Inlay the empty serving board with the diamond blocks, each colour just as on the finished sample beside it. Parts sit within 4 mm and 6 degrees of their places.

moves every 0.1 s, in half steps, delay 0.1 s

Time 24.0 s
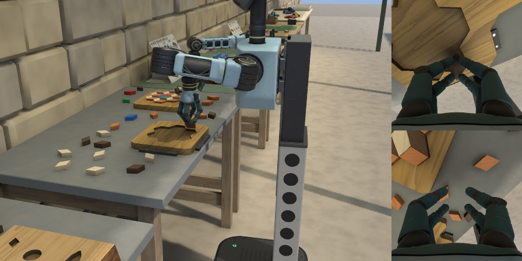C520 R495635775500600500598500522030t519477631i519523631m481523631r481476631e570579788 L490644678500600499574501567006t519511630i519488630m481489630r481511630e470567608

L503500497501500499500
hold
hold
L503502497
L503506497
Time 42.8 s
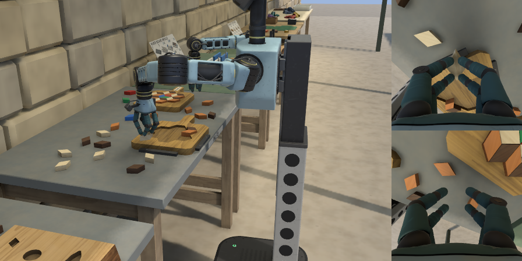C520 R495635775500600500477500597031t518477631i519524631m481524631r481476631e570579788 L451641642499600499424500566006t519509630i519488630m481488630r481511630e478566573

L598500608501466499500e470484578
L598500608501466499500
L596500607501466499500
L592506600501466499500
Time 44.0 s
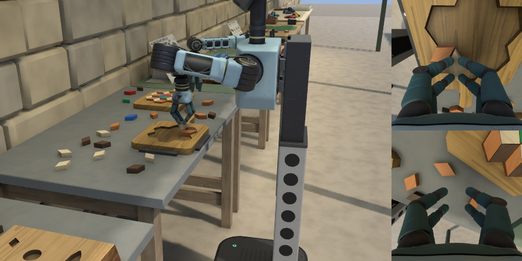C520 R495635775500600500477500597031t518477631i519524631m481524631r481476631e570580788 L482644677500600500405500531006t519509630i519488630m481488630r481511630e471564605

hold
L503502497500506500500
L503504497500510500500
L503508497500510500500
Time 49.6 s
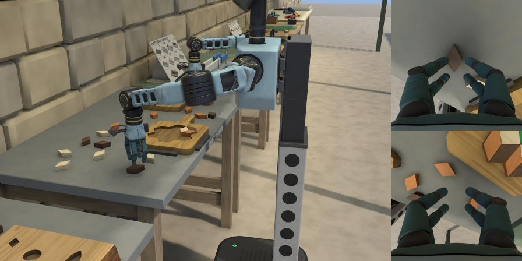C520 R495635774500600500477500597031t518477631i519524631m481524631r481476631e570579788 L442653594501600501458500591028t518522632i519478631m481478631r481522631e499576548

L499522496e490498507
Le496494504
R503500500 L501504499501500501500
hold
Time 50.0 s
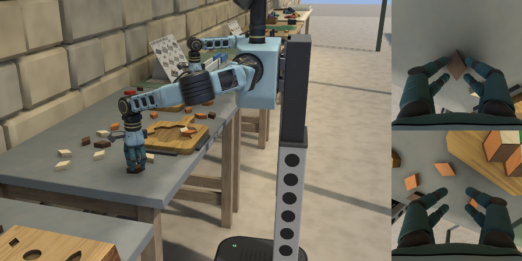C520 R495635775500600500477500597031t518477631i519524631m481524631r481476631e570580788 L442656594500600500459500591028t518522632i519478631m481478631r481522631e498575548

hold
L501500499500498500500t500494500i500505500m500505500r500495500
hold
L503502500500496500500t500494500i500505500m500505500r500495500
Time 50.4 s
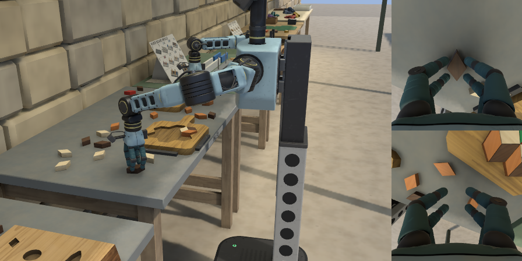C520 R495635775500600500477500597031t518477631i519524631m481524631r481476631e571580788 L442656594500600500459500591021t518518632i519481631m481481631r481519631e498575548

L503500500500498500500t500494500i500505500m500505500r500495500
Lt500494500i500505500m500505500r500495500
Lt500499499i500501500m500501500r500495500
Lt500495498i500506498m500506498r500495498
Lt500493497i500510496m500509496r500492497
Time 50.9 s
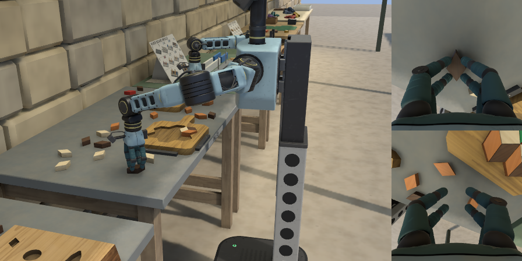C520 R495635775500600500477500597031t518477631i519524631m481524631r481476631e571580788 L442656594500600500458500591015t518514631i519483632m481484632r481515632e498575548

hold
L501498499
L503490497m500505498e504506496
L503478500500502500500t500496499i500507498m500506499r500495498e504508496
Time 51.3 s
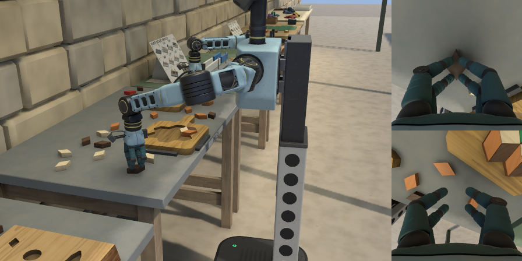C520 R495635775500600500477500597031t518477631i519524631m481524631r481476631e570580788 L442655594500600500458500591006t519510630i519488630m481488629r481511630e498575548

L508454509500508500500t500495498i500508497m500507498r500493497
L516436520500518500500t500494498i500509497m500509497r500492497
L533432546500534500500t500493497i500510496m500510496r500491496
L546438572500548500500i500512495m500511495r500489495
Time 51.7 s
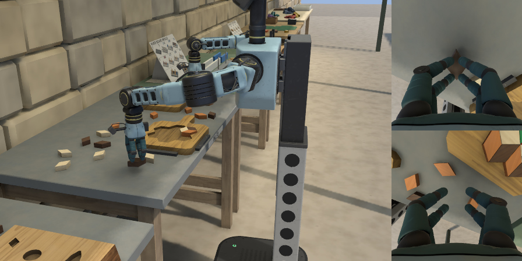C520 R495635775500600500477500597031t518477631i519524631m481524631r481476631e571579788 L444646597500600500467500594006t519510630i519488630m481489630r481511630e500575547

L563458598500558500500t500492496i500513494m500512494r500488494
L574478615500562500500t500491496i500514494m500514494r500487494e461478532
L580492622500562500500t499490496i500515493m500515493r500486493
L583498625501562499500t499490495i500517492m500516492r500485492
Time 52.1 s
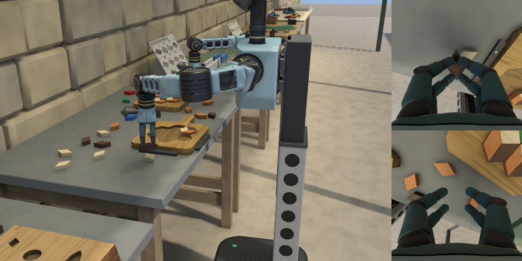C520 R495635775500600500477500597031t518477631i519524631m481524631r481476631e570579788 L455641616499600500502500600006t519510630i519488630m481489630r481511630e495572551

L583500625501562499500
L585500627501562499500
L585500627501562499500e428476596
L583500625501562499500e432476609
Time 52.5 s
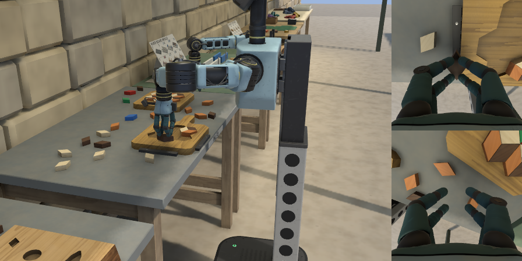C520 R495635775500600500477500597031t518477631i519524631m481524631r481476631e570579788 L470641638499600499539501592006t519510630i519488630m481489630r481511630e483568565

L579506618501560499500
L572512608501558499500
L559516585503548497500
L542518562503536497500
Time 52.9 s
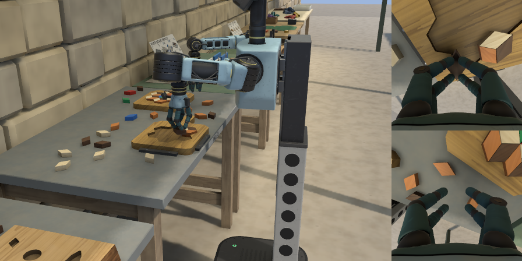C520 R495635775500600500477500597031t518477631i519524631m481524631r481476631e571580788 L482642657499600499568501574006t519510630i519488630m481489630r481511630e473566584

L526514536504522499500
L512506516503510500500
L506502503t499492496i500514494m500513494r500487494
L503500497t499493498i500511496m500510496r500490496
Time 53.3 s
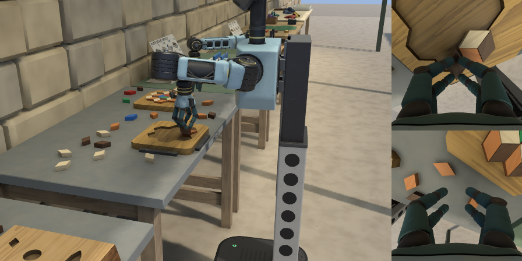C520 R495635775500600500477500597031t518477631i519524631m481524631r481476631e571580788 L485644662500600500574500567006t519510630i519488630m481489630r481511630e472567589

hold
hold
Li500511495
L501500499500502500500
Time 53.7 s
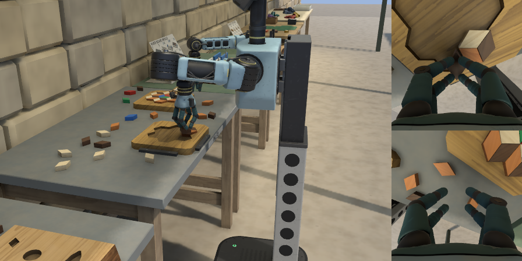C520 R495635775500600500477500597031t518477631i519524631m481524631r481476631e571580788 L485644662500600500574500567006t519510630i519488630m481489630r481511630e472568589

L504502499500506500500
L504508499
L503516497
L501524499
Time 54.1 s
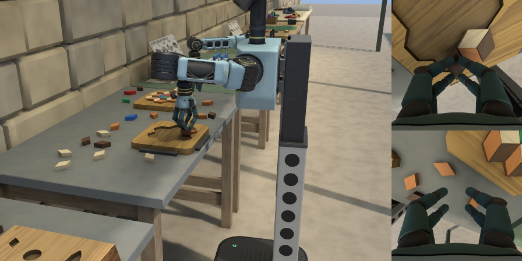C520 R495635775500600500477500597031t518477631i519524631m481524631r481476631e571580788 L485645662500600500576500565006t519510630i519488630m481489630r481511630e472568590

L501526499
L504524499
L507516499
L510510499
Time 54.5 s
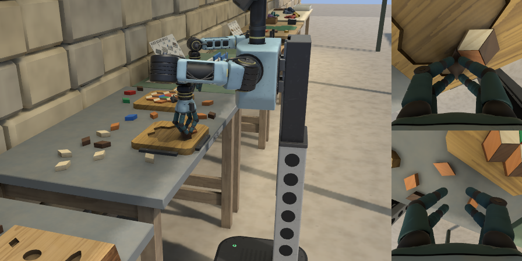C520 R495635775500600500477500597031t518477631i519524631m481524631r481476631e571580788 L486650662500600500576500565006t519510630i519488630m481489630r481511630e471570591

hold
hold
Lt499492496i500513494m500512495r500488495
Lt499491496i500515493m500514494r500487494
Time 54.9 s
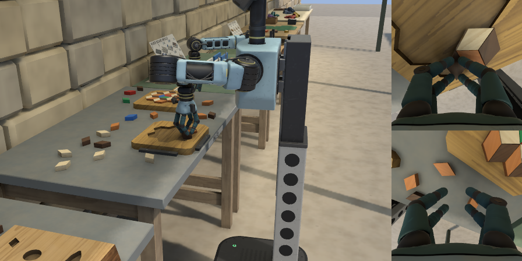C520 R495635775500600500477500597031t518477631i519524631m481524631r481476631e571580788 L486650662500600500576500565006t519510630i519488630m481488630r481510630e471571591

Lt499490495i500517492m500516493r500485493
R505504482500512500500t500502500i500497500m500498500r500503500 Lt499492496i500515493m500514494r500487494
R511516456500534500500t500505499i500491498m500492498r500509498 L504500499t499501499i500505497m500504498r500497498
R518528420500556500500t500502500i500497500m500497500r500503500 Lt499511501i500493500m500493500r500509501
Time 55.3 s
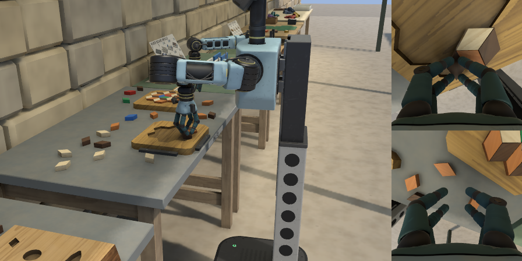C520 R495636772500600500484500599026t518478631i519521631m481522630r481479631e571580788 L486650662500600500576500565006t519510630i519488630m481488630r481510630e471571591

R524532389500566500500t500506499i500491498m500491498r500508498 Lt499514501i500489501m500488501r500513501
R527532372500568500500t500498501i500503501m500502501r500497501 L503494497i500487501m500487501r500514501
R527532369500568500500m500503501e458510502 L500482497i500492501m500492501r500508501
R523530385500560500500e455510502 L496462493i500497500m500497500
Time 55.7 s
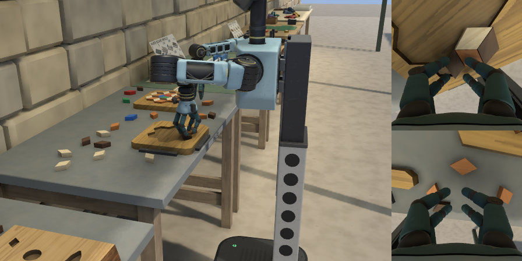C520 R499642752500600500524500597023t518479631i519519631m481519630r481481630e567581788 L487649662500600500576500565030t518523631i519477631m481477631r481523631e471570591

R519530410500548500500e456506500 L490442484
R514524442497534500500e470506498 L474432461
R509514469i500501500e484504498 L452430430
R505504487e493502498 L433444398
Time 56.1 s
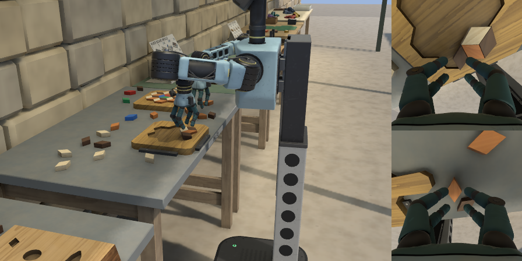C520 R502646740500600500546500589027t518478631i519521631m481521631r481479631e561582788 L482639656500600500576500565031t518524631i519477631m481477631r481524631e474565582

Re499506499 L424468376
L423488367
L424498362
L430500360
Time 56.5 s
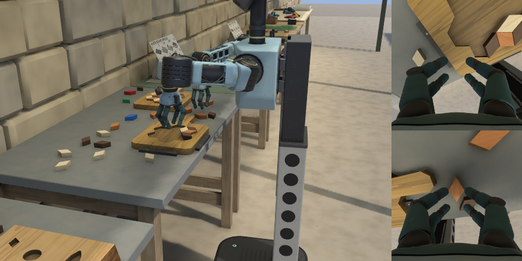C520 R502646740500600499547501588027t518478631i519522631m481521631r481479631e561583788 L469634635500600501576499565031t518524631i519477631m481476631r481524631e486568560

L434502358
L441502354
L447502352
L454502356
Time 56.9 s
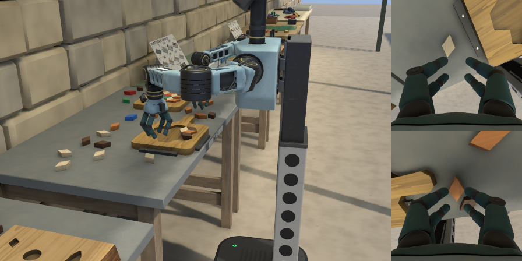C520 R502646740500600499547501588027t518478631i519522631m481521631r481479631e561583788 L457634610500600501576499565031t518524631i519477631m481476631r481524631e501574547

L461502363
L469502383
L480500409
L489500439
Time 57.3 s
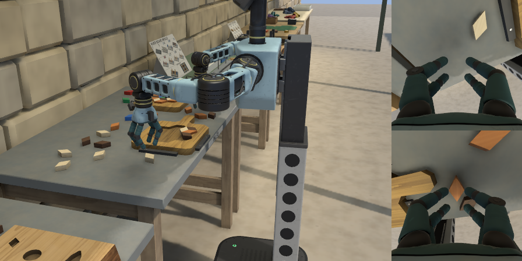C520 R502646740500600499547501588027t518478631i519522631m481521631r481479631e561583788 L451635589500600501576499565031t518524631i519477631m481476631r481524631e511578541

L495500469
L499500487
hold
hold
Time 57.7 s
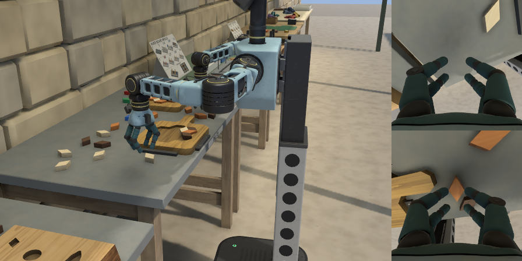C520 R502646740500600499547501589027t518478631i519522631m481521631r481479631e561583788 L450635585500600500576500565031t518524631i519477631m481476631r481524631e513578540

hold
hold
hold
L503498503
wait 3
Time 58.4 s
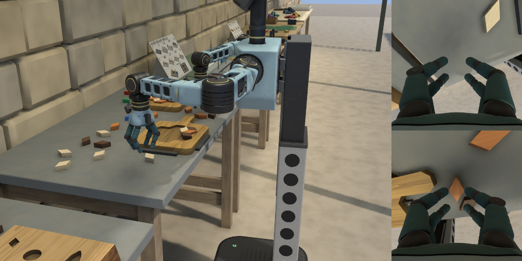C520 R502646740500600499547501589027t518478631i519522631m481521631r481479631e561583788 L450635585500600500576500565031t518524631i519477631m481476631r481524631e513578540

R501524499503496500500
R501548499503494500500
R500554500
R500542500
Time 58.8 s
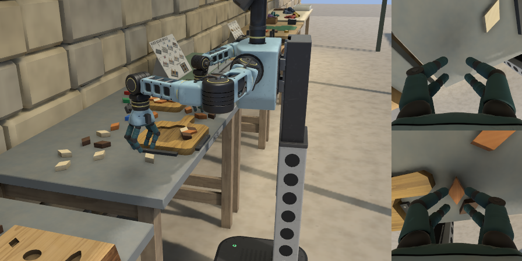C520 R501653740500600501544499590027t518478631i519522631m481521631r481479631e559585788 L450635585500600500576500565031t518524631i519477631m481476631r481524631e512578540

R503524500
hold
hold
hold
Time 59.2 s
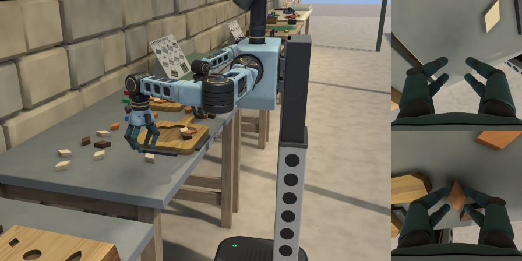C520 R502656740500600501544499590027t518478631i519522631m481521631r481479631e559586787 L451635585500600500576500565031t518524631i519477631m481476631r481524631e513578540

hold
R500500500499498501500t500506500i500495500m500495500r500505500
hold
Rt500506500i500495500r500505500
Rt500506500i500495500m500495500r500505500
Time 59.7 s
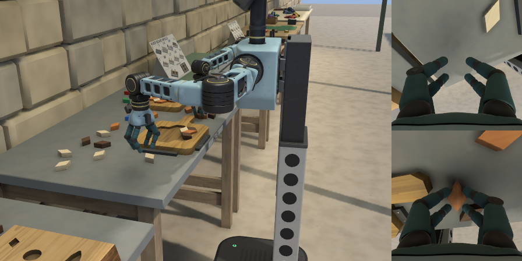C520 R501656739500600500543500590017t518484631i519517631m481517631r481483631e559586787 L450635585500600500576500565031t518524631i519477631m481476631r481524631e512578540

Rt500506500i500495500m500496500r500505500
Rt500501500i500497500m500495500r500505500
Rt500502499i500498499m500499500r500501500
R503502500t500507497i500491496m500492497r500507497
Ri500490496
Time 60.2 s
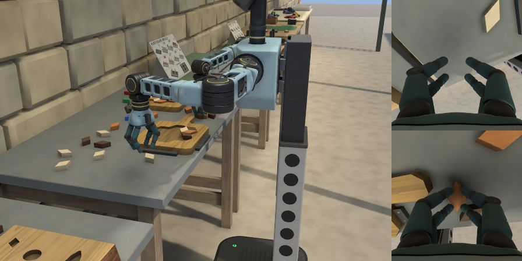C520 R501656739499600500543500590011t518487631i519515631m481515631r481486631e559586787 L450635585500600500576500565031t518524631i519477631m481476631r481524631e512578540

R503500500i500492497m500492497r500508497
R501490501i500493498
R501476499t500505498i500492497m500493497r500506497
R499454490500496500500t500506498i500491497m500492497r500508497
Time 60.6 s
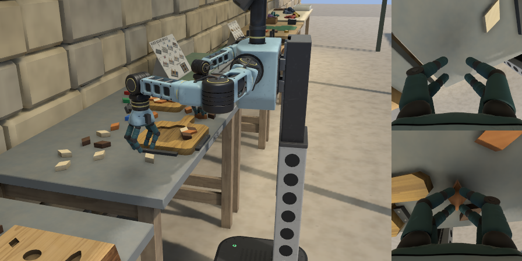C520 R501654739499600500543500590006t519490630i519512630m481512630r481489630e560585787 L450635585500600500576500565031t518524631i519477631m481476631r481524631e512578540

R496438476500492500500t500507497i500490496m500491496r500509496
R490432449500484500500i500488495m500489496r500510496e451488495
R485440420500478500500t500508497i500487495m500488495r500512495
R479460393501474499500t500509496i500486494m500487494r500513494
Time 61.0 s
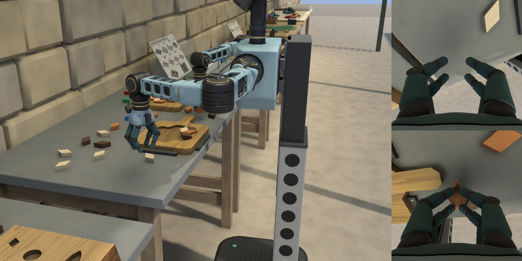C520 R500643732499600500536500593006t519490630i519512630m481511630r481489630e553584787 L451635585500600500576500565031t518524631i519477631m481476631r481524631e512578540

R475480375499472499500t500510496i500485493m500486494r500514494
R474492365499472499500t499511495i500483492m500485493r500515493
R474498362500472500500t499510496i500485493m500486494r500514494e360514423
R474500359499472501500t499511495i500483492m500484492r500516492e369508412
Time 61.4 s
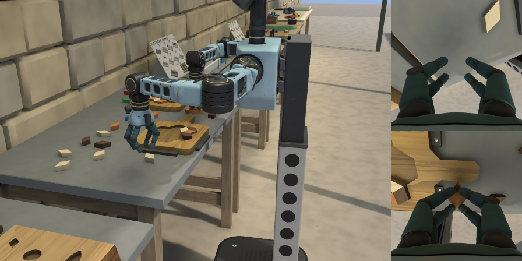C520 R495641709500600501520499598005t519490630i519512630m481511630r481489630e529586777 L450635585500600500576500565031t518524631i519477631m481476631r481524631e512578540

R474500359499472501500
R472500361497472500500
R472500361499472501500
R472500361499472501500
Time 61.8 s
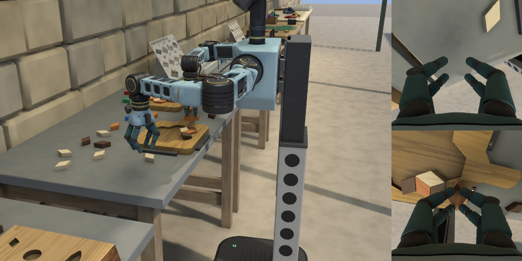C520 R489641685501600501503499600005t519490630i519512630m481511630r481489630e509587758 L450635585500600500576500565031t518524631i519477631m481476631r481524631e513578540

R474500362497472503500
R475506372496474501500
R477512383496476501500
R481516408497480503500
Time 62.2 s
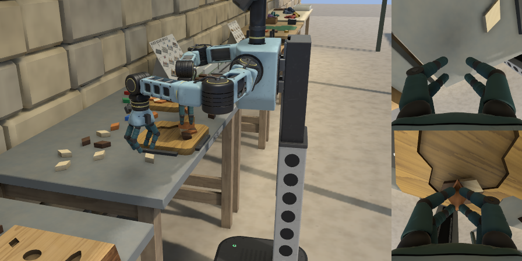C520 R485642662501600501487499599005t519490630i519512630m481511630r481489630e499588737 L450635585500600500576500565031t518524631i519477631m481476631r481524631e513578540

R486518433497484503500
R492512463499490501500
hold
Rt499509496i500486494m500487494r500513494
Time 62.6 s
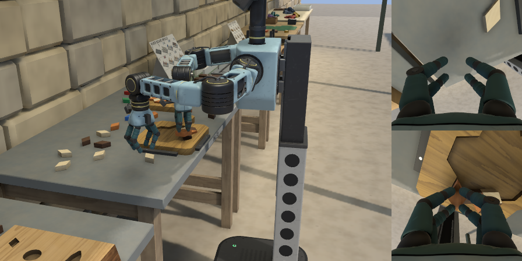C520 R483644653501600501479499598005t519490630i519512630m481511630r481489630e497588728 L450635585500600500576500565031t518524631i519477631m481476631r481524631e513578540

R501500501t499507497i500488495m500490495r500510495
R501500501499500501500
hold
R501502501499496501500r500510496
R501502501499494501500
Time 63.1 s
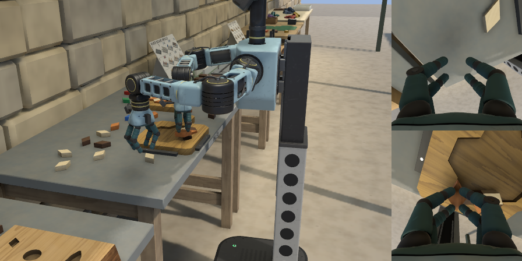C520 R483644652500600500479500598005t519490630i519512630m481512630r481489630e497589728 L450635585500600500576500565031t518524631i519477631m481476631r481524631e513578540

R501506501
R501510501500496500500
R501512501
R503510503
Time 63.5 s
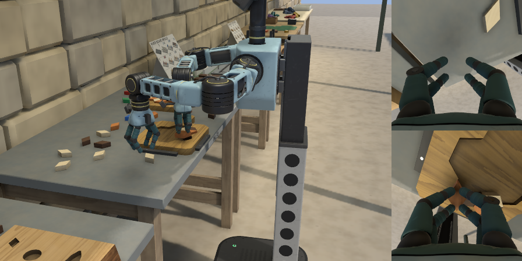C520 R482646652500600500476500597005t519490630i519512630m481512630r481489630e497589728 L450635585500600500576500565031t518524631i519477631m481476631r481524631e513578540

R506508506
R505508509
R506508506
R503510503
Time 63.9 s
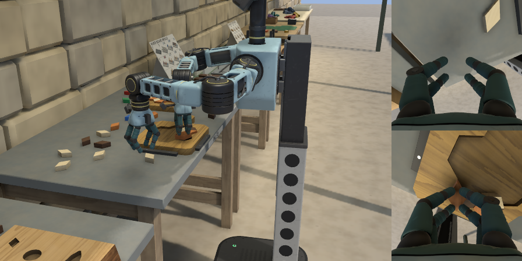C520 R483647653500600500476500597005t519490630i519512630m481512630r481489630e497590729 L450635585500600500576500565031t518524631i519477631m481476631r481524631e513578540

R501512501
R504512502
R507510502
hold
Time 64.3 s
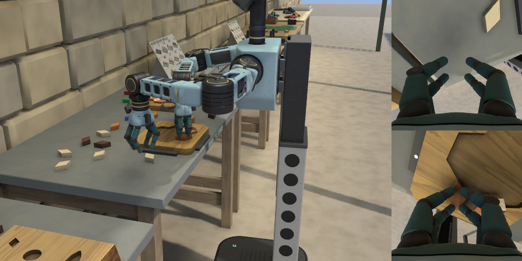C520 R483650653500600500476500597005t519490630i519512630m481512630r481489630e498591729 L450635585500600500576500565031t518524631i519477631m481476631r481524631e513578540

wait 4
R504498502
hold
hold
R506500503t499506497i500490495m500491496r500509496 L504510527500506500500
Rt499499499i500497498m500498498r500502498 L506522555500512500500e467488518
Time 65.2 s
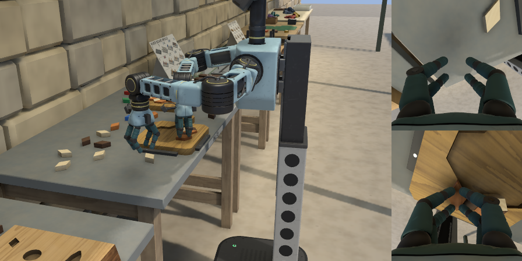C520 R483650653500600500476500597005t519490630i519512630m481512630r481489630e498591729 L450635585500600500576500565031t518524631i519477631m481476631r481524631e512578541

Rt499491501i500507501m500507501r500492501 L506530591500516500500e444478528
Rt499487501i500511501m500512501r500487501 L507532612500516500500
R503488503t500488501i500512501m500512502 L506530619501516501500
R501472504i500508501 L506530613501514501500
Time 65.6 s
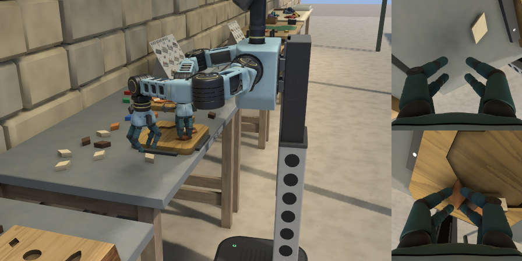C520 R484650654500600500476500597021t518481631i519518631m481518630r481482630e498591729 L451640601501600500582500558031t518524631i519477631m481476631r481524631e501574547

R501450510i500503500 L505530592501512501500
R505436526i500501500 L507528568501510501500
R508430564 L505520540
R512436602 L505508520
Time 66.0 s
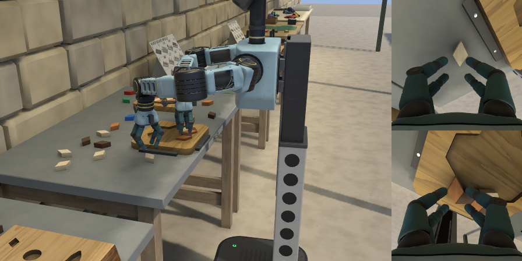C520 R484641656500600500476500597031t519476631i519523631m481523631r481476631e498586733 L451646616500600500586500552031t518524631i519477631m481476631r481524631e492573554

R514456633
R515478646
R516494650 L501498501
R516500650
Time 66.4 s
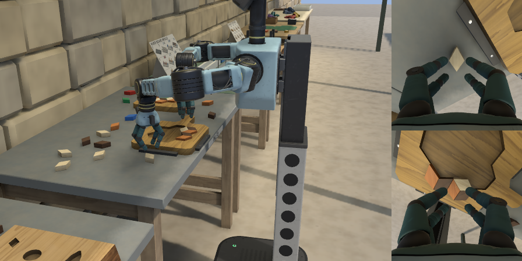C520 R486634678499600499476501597031t519476631i519523631m481524631r481476631e507584756 L452646617500600500586500551031t518524631i519477631m481476631r481524631e491574554

R516502650
R517502652
R517502652
R517500652
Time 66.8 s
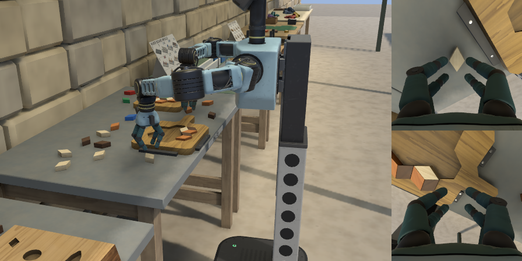C520 R488634704499600499476501597031t519476631i519523631m481524631r481476631e525584775 L451646617500600500586500551031t518524631i519477631m481476631r481524631e491574554

R516500650
R516500650
R516502650
R517502652
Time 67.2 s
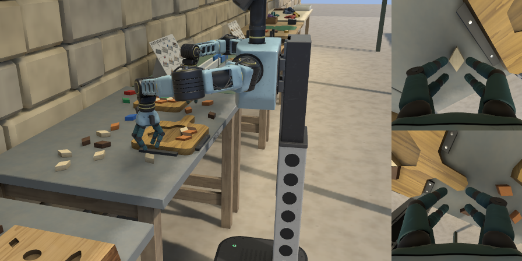C520 R490634730500600499476501597031t519476631i519523631m481524631r481476631e548582786 L452646617500600500586500551031t518524631i519477631m481476631r481524631e491574554

R517500652
R516500650
R515500640
R514500628
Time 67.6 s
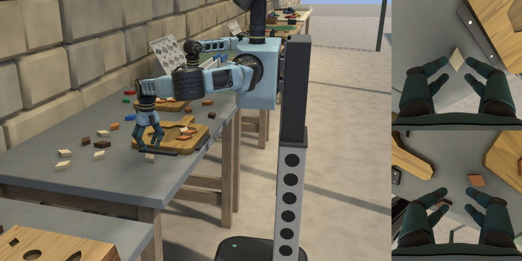C520 R493635756500600499476501597031t519476631i519523631m481524631r481476631e565580788 L452646617500600500586500551031t518524631i519477631m481476631r481524631e491574554

R512500602
R509500577
R506500544
hold
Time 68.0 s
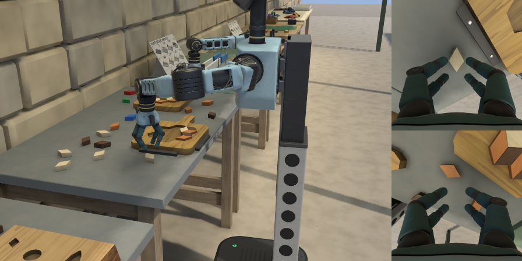C520 R495635773500600499476501597031t519476631i519523631m481524631r481476631e570579788 L452646617500600500586500551031t518524631i519477631m481476631r481524631e491574554

hold
R503500500
hold
hold
hold
